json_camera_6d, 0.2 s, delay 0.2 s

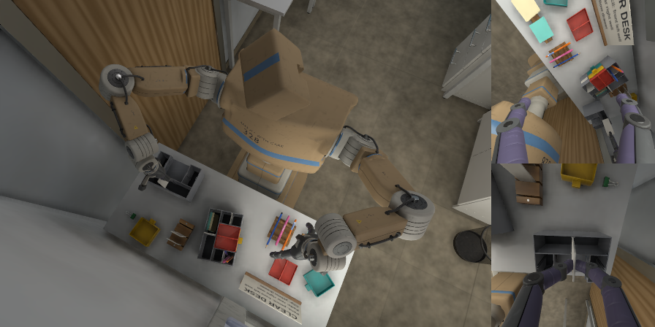R -337 54 1143, -3 30 95, -91 -40 10, 0, tips 0 -5 144, 0 7 145. L 144 240 902, -20 10 98, -79 57 -21, 126, tips 0 75 146, 0 -74 147. Base. Camera 1316, 0 -30 -95
{"right": {"position": [-0.337, 0.054, 1.143], "rotation": [-0.410, 0.867, -0.283, -0.912, -0.399, 0.099], "gripper": 0.000, "thumb": [0.000, -0.005, 0.144], "index": [0.000, 0.007, 0.145]}, "left": {"position": [0.144, 0.240, 0.902], "rotation": [0.576, 0.817, 0.035, -0.794, 0.568, -0.215], "gripper": 0.126, "thumb": [0.000, 0.075, 0.146], "index": [0.000, -0.074, 0.147]}, "base": [0.000, 0.000, 0.000]}

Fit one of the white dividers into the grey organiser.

{"right": {"position": [-0.337, 0.057, 1.150], "rotation": [-0.410, 0.867, -0.284, -0.912, -0.399, 0.099], "gripper": 0.000, "thumb": [0.000, 0.029, 0.118], "index": [0.000, -0.041, 0.101]}, "left": {"position": [0.144, 0.240, 0.902], "rotation": [0.575, 0.817, 0.036, -0.794, 0.568, -0.215], "gripper": 0.126, "thumb": [0.000, 0.075, 0.146], "index": [0.000, -0.074, 0.147]}, "base": [0.000, 0.000, 0.000]}
